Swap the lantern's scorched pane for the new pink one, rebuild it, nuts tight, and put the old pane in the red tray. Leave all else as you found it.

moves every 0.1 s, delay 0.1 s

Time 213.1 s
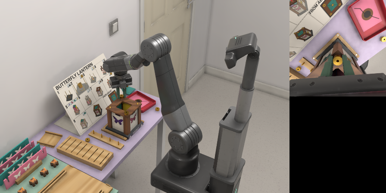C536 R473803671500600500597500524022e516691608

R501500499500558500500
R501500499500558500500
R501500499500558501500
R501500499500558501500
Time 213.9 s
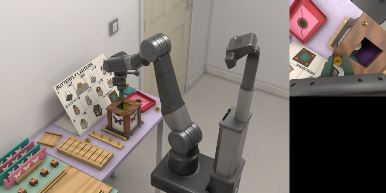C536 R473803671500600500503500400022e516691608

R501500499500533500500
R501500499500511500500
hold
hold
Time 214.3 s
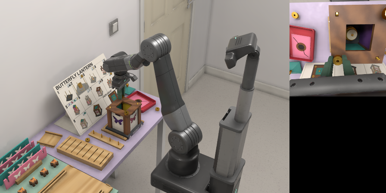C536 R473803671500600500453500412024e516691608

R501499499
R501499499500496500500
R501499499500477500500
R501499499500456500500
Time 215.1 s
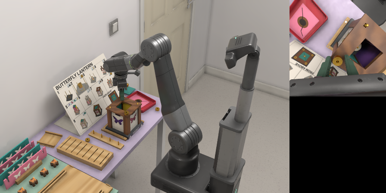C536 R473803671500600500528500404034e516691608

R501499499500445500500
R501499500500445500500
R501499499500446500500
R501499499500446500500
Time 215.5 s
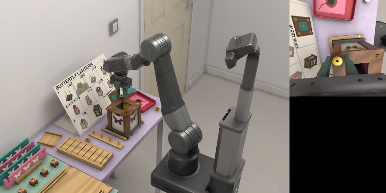C536 R473803671500600500590500457034e516691608

R501499499500445500500
R500499499500445500500
R500499499500445500500
R501499499500449500466
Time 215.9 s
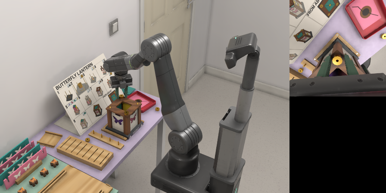C536 R473803671500600500592500538034e516691608

R501500499501469500500
R501500499501489500500
hold
R501499499500504500500
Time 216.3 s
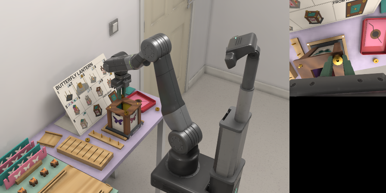C536 R473803671500600500563500578024e516691608

R501499499500522500500
R501499499500540500500
R501499499500548500500
R501499499500550500500
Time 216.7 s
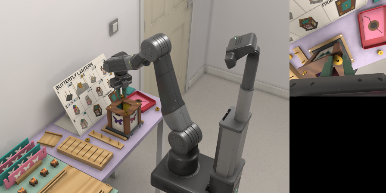C536 R473803670500600500584500554023e516691608

R501499499500550500500
R501499499499550500500
R501499499500550500500
R501499499500550500500
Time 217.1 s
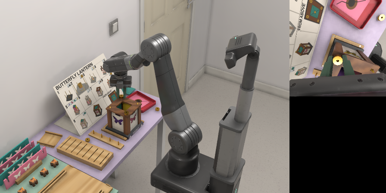C536 R473803670500600500599500490023e516691608

R502499499500550500500
R502499499500550500500
R502499499500550500500
R502499499500546500500
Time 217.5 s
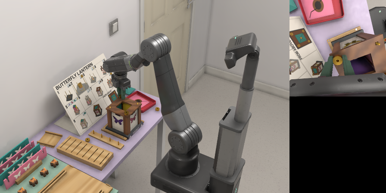C536 R473803671500600500557500418023e516691608

R502499499500529500500
hold
hold
R502499499500501500500
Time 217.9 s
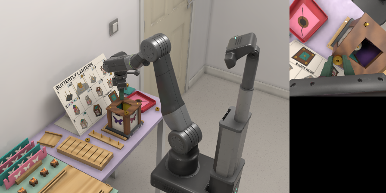C536 R473803671500600500517500401023e516691608

R501499499500500500500
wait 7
R501499499500500500511
hold
hold
hold
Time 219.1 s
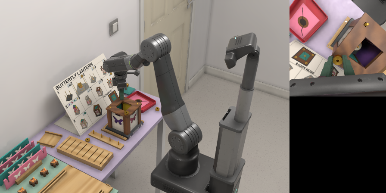C536 R473803671500600500517500401031e516691608

hold
R500500499500494500500
R501499499500484500466
R502499499500484500500
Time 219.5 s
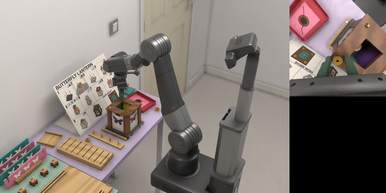C536 R473803671500600500524500403034e516691608

R502499499500492500500
hold
hold
R501499499500506500500
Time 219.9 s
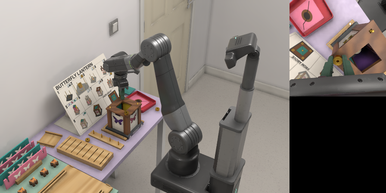C536 R473803671500600500535500406022e516691608

R501499499500515500500
R501499499500516500500
hold
hold
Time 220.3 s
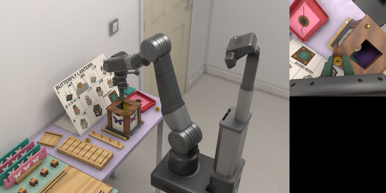C536 R473803671500600500520500402022e516691608

R500499499500502500518
hold
hold
hold
hold
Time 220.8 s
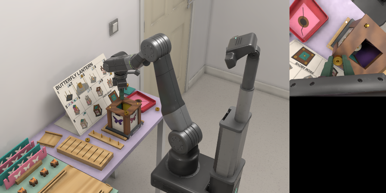C536 R473803671500600500519500402033e516691608

hold
hold
R501494499
R501486499
R510479502500488500500
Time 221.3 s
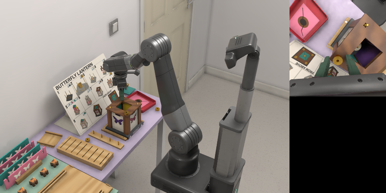C536 R473802671500600500518500402040e516691608

R522475507500469500500
R535484512500456500500
R545501516500451500500
R548515518500449500500
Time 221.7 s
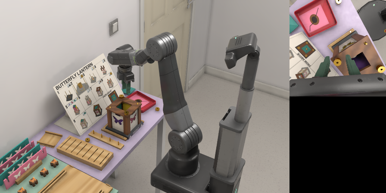C536 R482794674500600500555500417040e523688605

R548522517500448500500
R545527516501447500500
R543531516501447500500
R540535514501448499500
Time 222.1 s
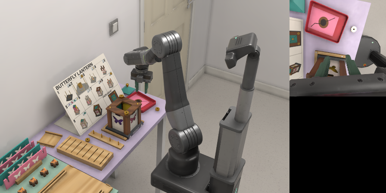C536 R502803682499600500598501481040e528689612

R537539513501448499500
R531542511501448499500
R525545509500449499500
R517541505500460499500
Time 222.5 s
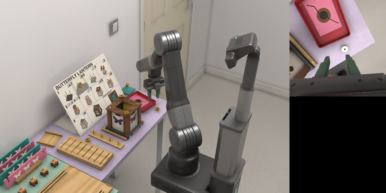C536 R518820689500600500583501556040e529695625

R509532502501476500500
R503518499501489500500
R501506499
R500500499
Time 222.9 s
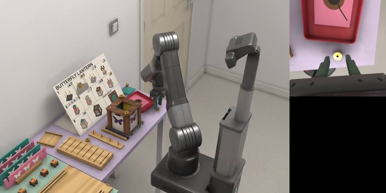C536 R523835690500600500553500585040e527701635

hold
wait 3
R499499499
hold
hold
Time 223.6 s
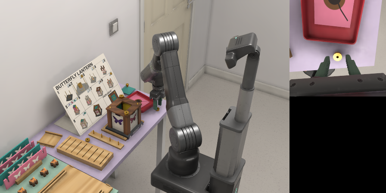C536 R523835691500600500552500585040e527702636

R500501498
R500510498
R500517498
R500513499
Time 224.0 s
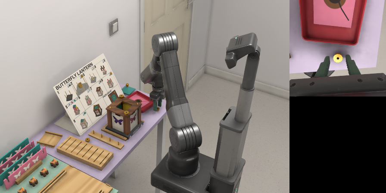C536 R523838690500600500552500585040e526703637

hold
hold
R501499498500500500460
hold
R500499499
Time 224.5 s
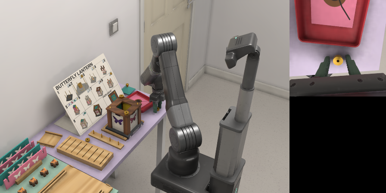C536 R523840690500600500552500585040e526704639

hold
hold
hold
hold
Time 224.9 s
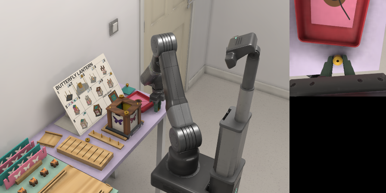C536 R523840690500600500552500585024e526704639

hold
R500492499
R500483498501497500500
R497471495501479500500
R493462491500460500500
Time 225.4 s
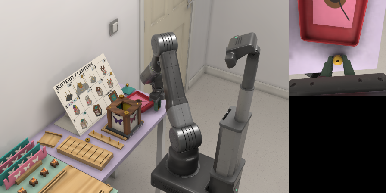C536 R523837690500600500551500586024e526702637

R489457485500450500500
R485457481500447500500
R483458478500446500500
R481460477500445500500
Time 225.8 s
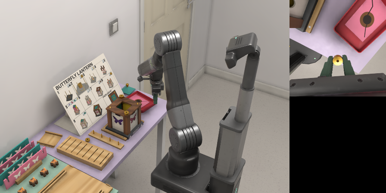C536 R518819685500600501483499599024e529693622

R480462475500444500500
R479463473500445499500
R477464472500445499500
R476467471499445500500
